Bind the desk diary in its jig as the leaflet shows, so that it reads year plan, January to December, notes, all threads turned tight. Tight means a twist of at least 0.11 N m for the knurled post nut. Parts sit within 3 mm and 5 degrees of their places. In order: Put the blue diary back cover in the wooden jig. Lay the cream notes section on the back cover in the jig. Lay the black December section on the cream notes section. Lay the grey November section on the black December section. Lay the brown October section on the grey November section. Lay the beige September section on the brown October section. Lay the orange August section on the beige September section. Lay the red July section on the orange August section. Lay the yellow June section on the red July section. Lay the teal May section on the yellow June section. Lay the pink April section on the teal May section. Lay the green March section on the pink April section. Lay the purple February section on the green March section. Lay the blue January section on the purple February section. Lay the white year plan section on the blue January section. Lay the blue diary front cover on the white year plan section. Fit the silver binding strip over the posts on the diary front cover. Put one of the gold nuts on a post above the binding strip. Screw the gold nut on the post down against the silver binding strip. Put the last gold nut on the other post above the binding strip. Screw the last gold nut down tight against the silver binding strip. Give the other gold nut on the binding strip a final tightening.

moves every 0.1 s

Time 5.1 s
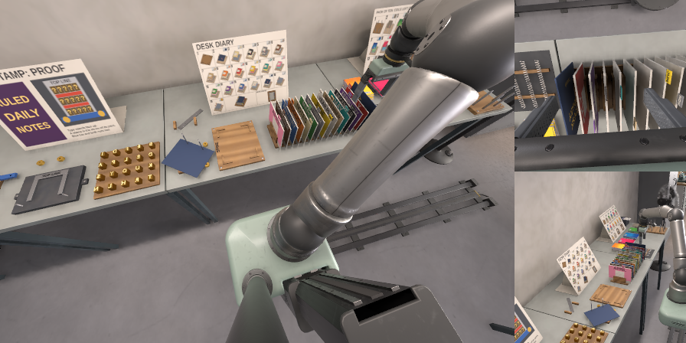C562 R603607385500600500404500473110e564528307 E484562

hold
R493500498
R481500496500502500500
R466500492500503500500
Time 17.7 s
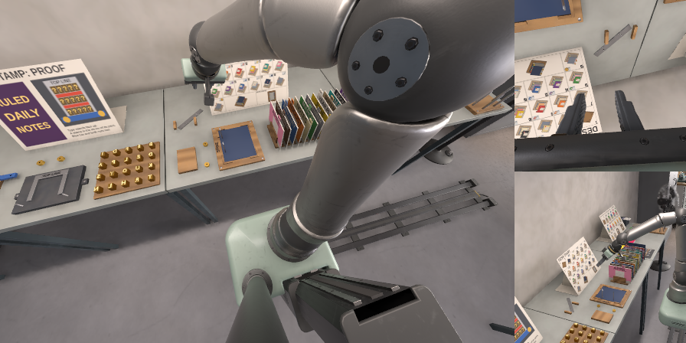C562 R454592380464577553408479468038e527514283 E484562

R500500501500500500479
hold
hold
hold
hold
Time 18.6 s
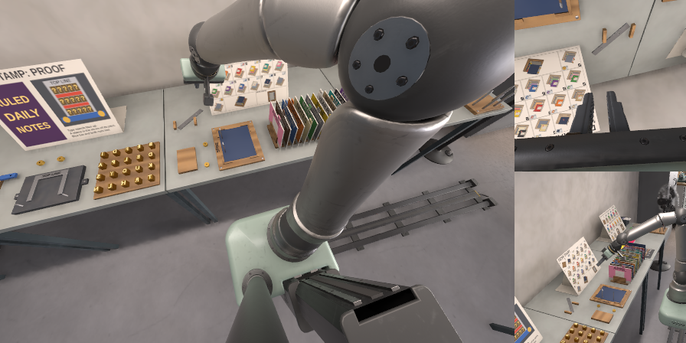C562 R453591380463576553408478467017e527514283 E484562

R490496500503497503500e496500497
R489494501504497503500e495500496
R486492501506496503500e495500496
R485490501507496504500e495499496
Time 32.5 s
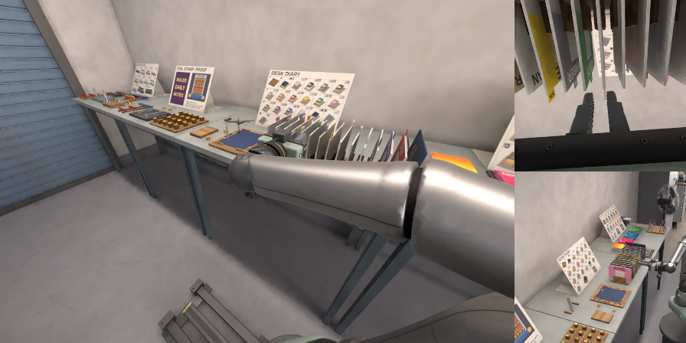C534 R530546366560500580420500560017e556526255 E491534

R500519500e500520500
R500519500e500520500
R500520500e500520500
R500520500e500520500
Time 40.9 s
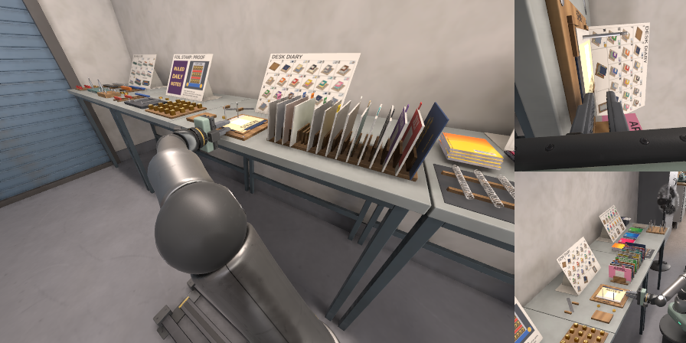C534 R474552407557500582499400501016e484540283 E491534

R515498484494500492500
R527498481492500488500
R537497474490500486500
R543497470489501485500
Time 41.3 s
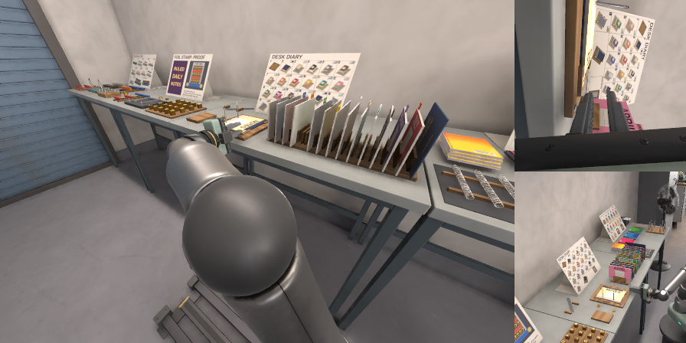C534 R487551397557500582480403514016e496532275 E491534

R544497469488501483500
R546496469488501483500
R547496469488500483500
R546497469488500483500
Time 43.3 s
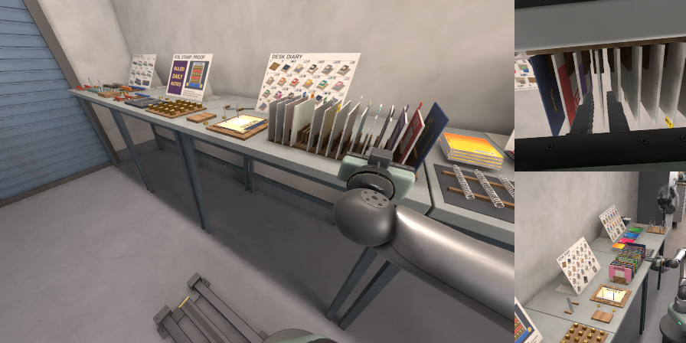C534 R570545339557500582418500557016e602560229 E491534

R500500501500501500500
hold
R500500500
R502500501
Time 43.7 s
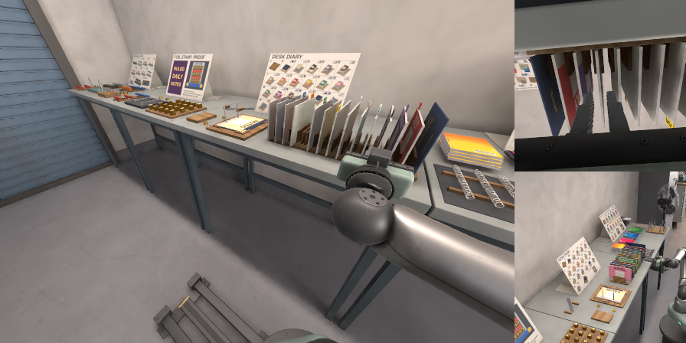C534 R570545339558500582418500558016e601559230 E491534

R507499509
R513499518
R512499518e503500508
R509500513e504501508
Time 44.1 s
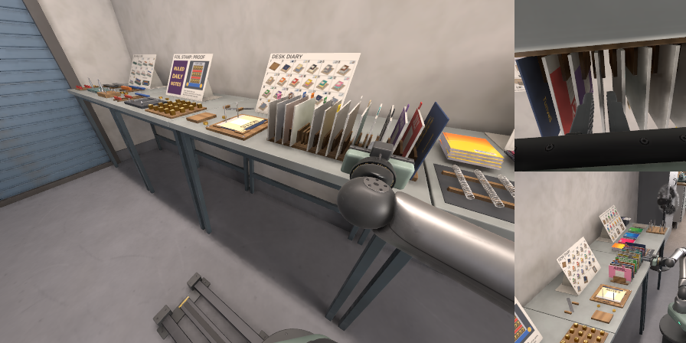C534 R575544345558500582418500558016e602559232 E491534

R505500507
hold
R500500500
R500500500500500500484
hold
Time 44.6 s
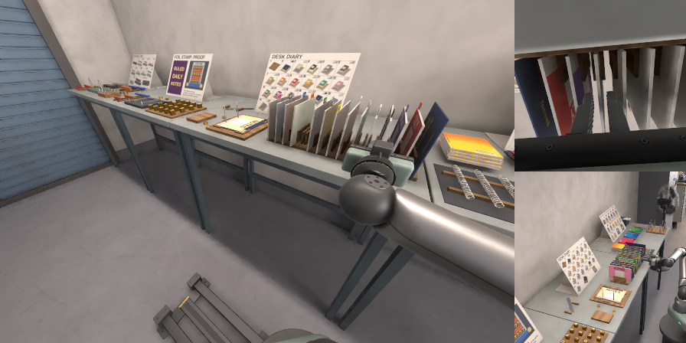C534 R576544346558500582418500558015e602559233 E491534

hold
hold
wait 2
R500487500
R500471500e495494502
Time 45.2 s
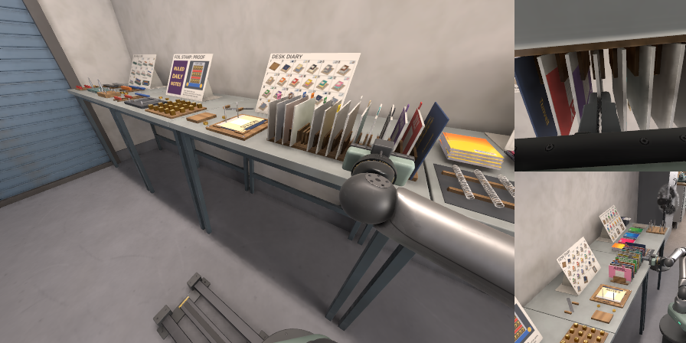C534 R576542346558500582418500558003e602558232 E491534

R500454500e493490505
R500443500e490486507
R500437500e487483509
R500437500e485482511
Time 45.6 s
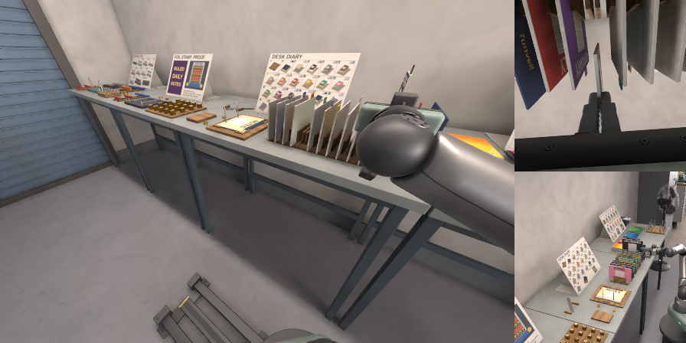C534 R576519347558501582418500558003e598553236 E491534

R498442501501500500500e484482512
R495452503502500502500e483482513
R483471511504500504500e482481515
R470490520506500506500e479479518
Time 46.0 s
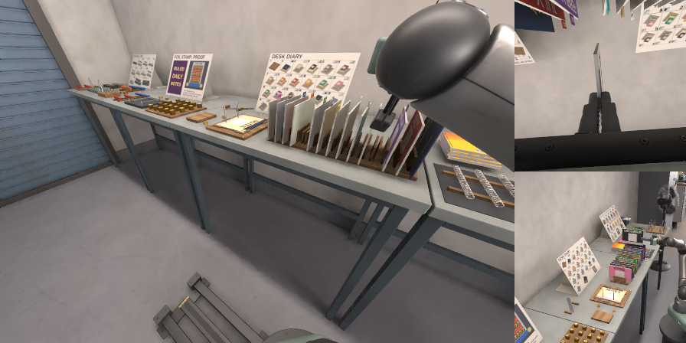C534 R573499349558501582418495558003e590544242 E491534

R459502529508500509500e474477523
R453507533510500513500e468476526
R449509535511500515500e463476527
R449509534511500516500e459477526
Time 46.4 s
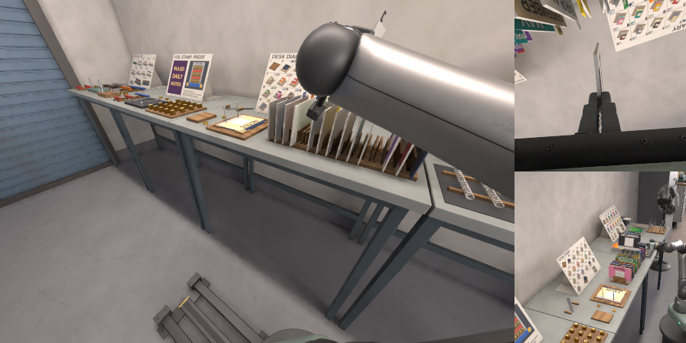C534 R553501363558500581422472556003e576534253 E491534

R450509534512500517500e455480523
R451509533513499517500e451482521
R452508533513499518500e447485518
R452508533513499519500
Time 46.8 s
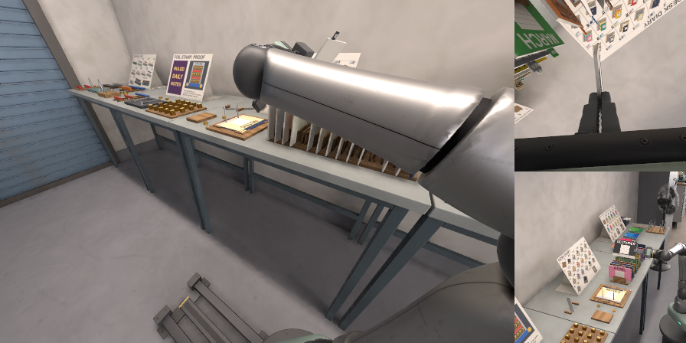C534 R531505378558501582433443548003e554525262 E491534

R452508533514500518500
R452508533514500518500
R452508533513499519500
R452508533513499519500
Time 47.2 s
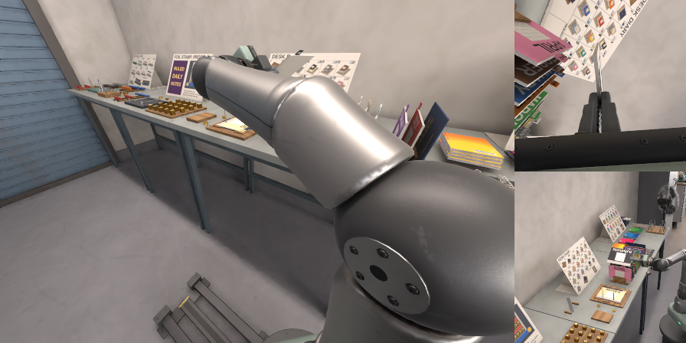C534 R510508392558501582454418533003e522524268 E491534

R452508534513500518500
R452509534513500517500
R451511534512499517500
R452515534512499516500
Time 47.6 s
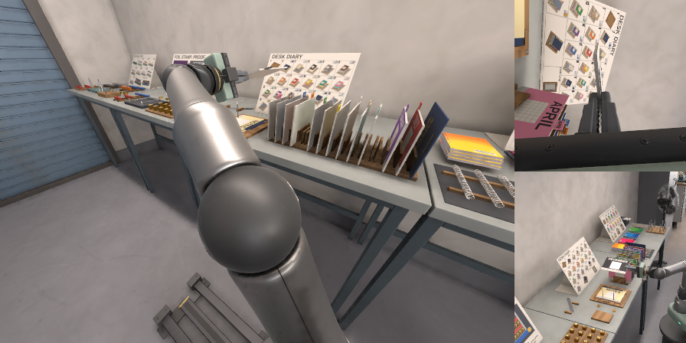C534 R491512405558500581475405518003e495533281 E491534

R457527532511500514500
R464538526509500512500e467529525
R476542516507499510500
R487540508505499507500
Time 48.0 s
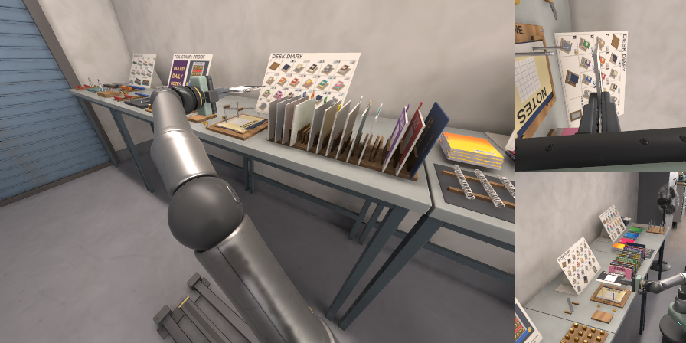C534 R473528418557501582497400503003e481545292 E491534

R496530503503500503500
R499520501
R500510500
R500504500
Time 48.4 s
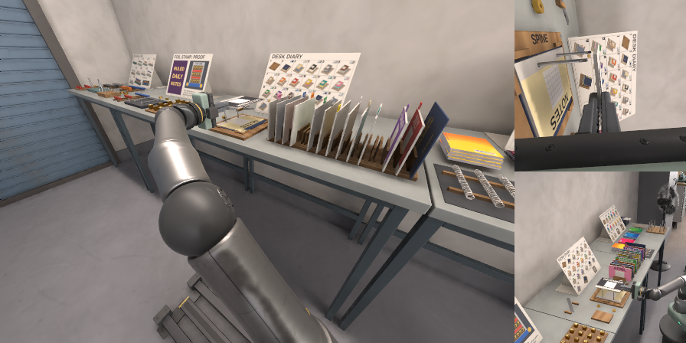C534 R472537419557500582500400500003e479546291 E491534

hold
hold
hold
R500502499
R501503498
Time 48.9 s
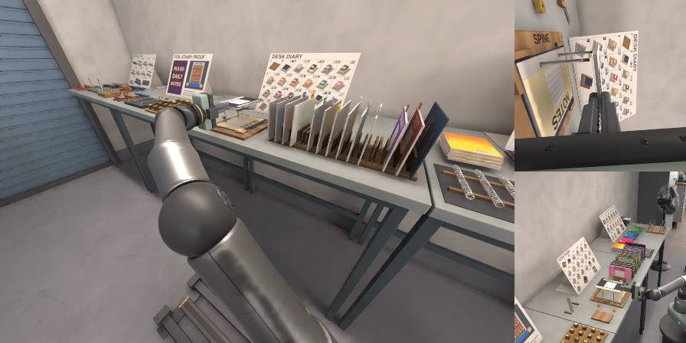C534 R472538419557500582500400500003e479546291 E491534

R501504499
R501506500
R500508500
R500507500
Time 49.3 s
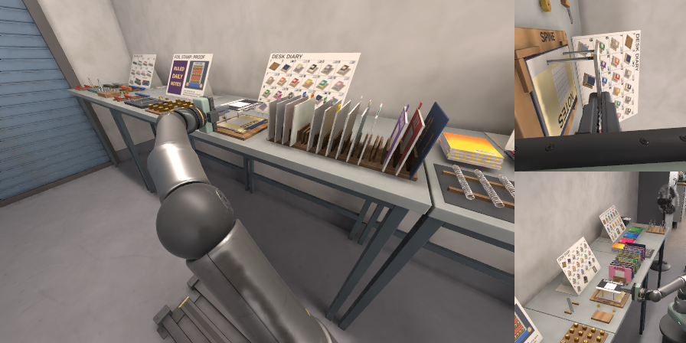C534 R472540419557500582500400500003e479546290 E491534

R500504500
hold
hold
R500507500
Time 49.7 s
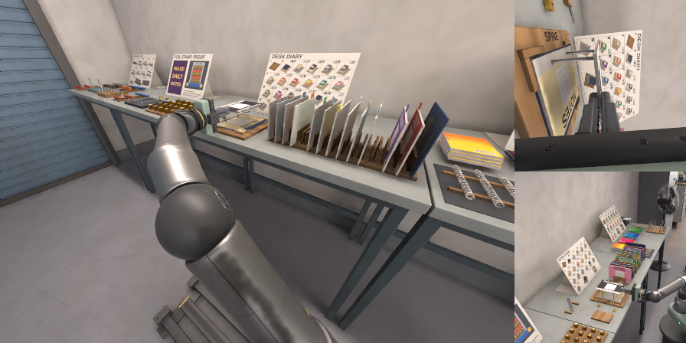C534 R472542419557500582500400500003e479546290 E491534

R500514500
R499519500e493504496
R500520500e492504496
R500518500
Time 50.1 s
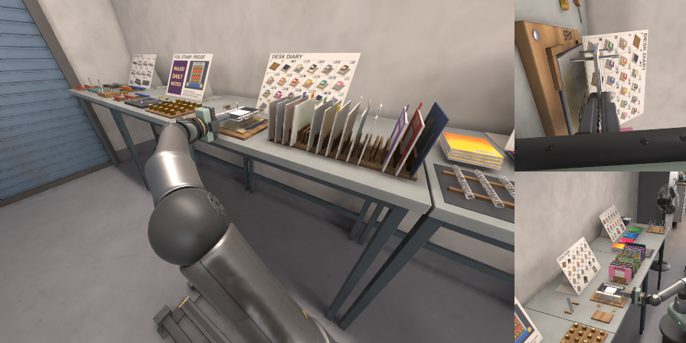C534 R472549419557500582500400500003e476547289 E491534

R501512499500500500510
R500506499500500500509
R500502498
R500500490
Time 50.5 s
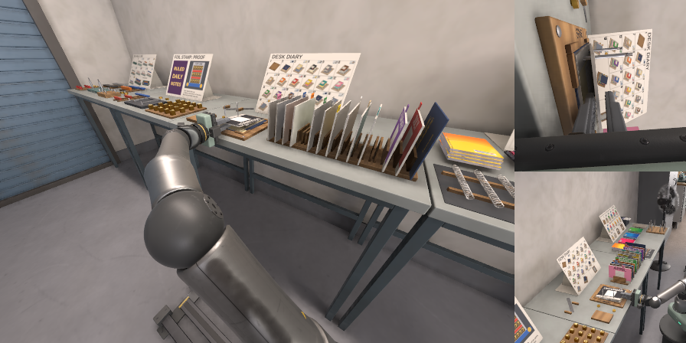C534 R472553418557500582500400500012e475547288 E491534

R501499480
R503497474
R506496473499500500504
R510496479496500496500
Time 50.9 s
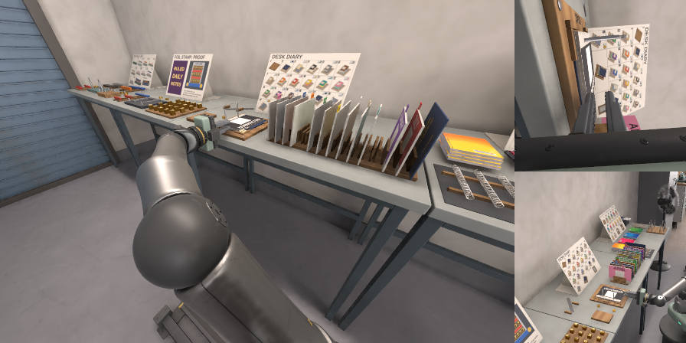C534 R473552410557500582500400500012e480542279 E491534

R514497486493500491500
R523498484490501485500e518486484
R532496478488501482500e528481480
R538495474486500480500e540477480
